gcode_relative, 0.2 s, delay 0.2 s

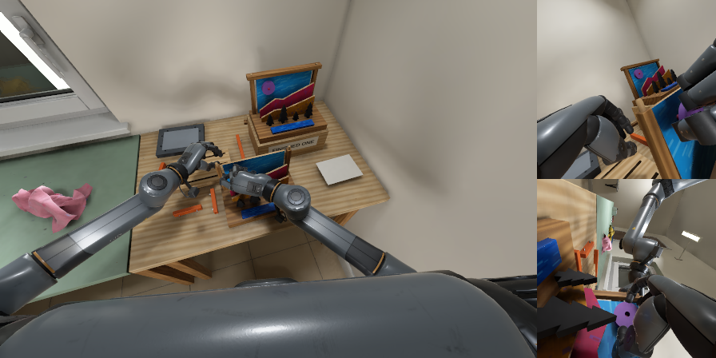R 477 67 128, 87 31 -39, -16 92 36, 24, tips 18 19 108, 26 73 109, 6 45 64, -14 43 57. L 547 139 113, 42 -46 -78, -81 20 -55, 13, tips 17 -32 124, 25 -61 125, 6 -61 125, -13 -41 67. Base. Head -4 57. Camera 119 -5 638, 54 -4 -84, -8 -100 0

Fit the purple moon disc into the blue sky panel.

T1 G91 G1 X1.3 Y1.1 Z0.3 A0.0 B0.0 C0.0 S8.6
T2 G91 G1 X0.0 Y0.0 Z0.0 A0.0 B0.0 C0.0 S12.9
